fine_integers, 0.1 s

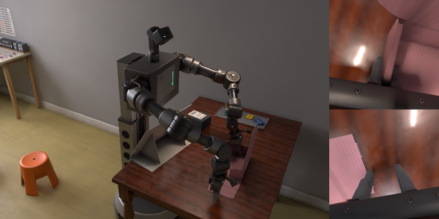R 606 -311 24, 0 -3 -100, 5 -100 3, 45. L 606 116 22, 38 3 -92, 8 -100 0, 10. Base. Camera 921 -1431 1184, -42 76 -50, 87 49 1
60559,-31108,2361,31098,806,-4,4531,60645,11562,2216,-30640,-1173,-6079,987,0,0,0

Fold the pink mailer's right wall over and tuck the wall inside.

60713,-31098,1341,31096,794,-9,4531,60873,11608,1391,-30544,-1207,-6473,932,0,0,0
